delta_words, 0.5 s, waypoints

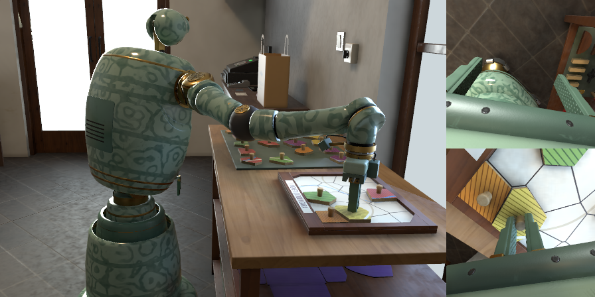R 314 396 907, 0 100 -1, 44 0 90, 14. L -258 752 1840, 0 100 -1, 100 0 -9, 110. Base. Camera 1243, 0 28 96, 100 -2 0

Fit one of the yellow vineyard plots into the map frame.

R down 6 near 2 close 14 L right 0 tipaway 0 B500500500
